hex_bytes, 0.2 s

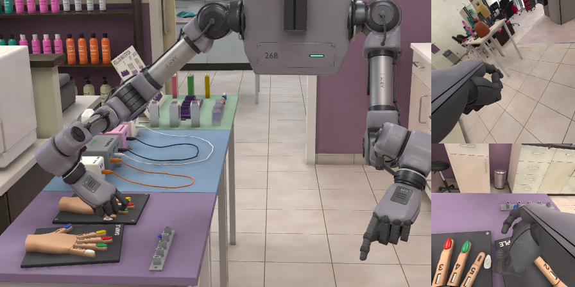R -294 684 1608, 15 88 44, 87 10 -49, 17, tips 16 24 108, 23 69 109, 5 43 74, -11 40 66, -27 37 60. L 323 615 1212, -13 99 -2, 57 9 82, 0, tips 27 -83 88, 26 -110 121, 5 -41 64, -11 -37 59, -27 -37 55. Base. Camera 739, -1 30 95, 100 2 0

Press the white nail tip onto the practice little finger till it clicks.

8116EC8E08348477BAD20800800800800800800800800800800800800800800800800800800800800800FFF800800800800800800800800800800800800800800800800800800
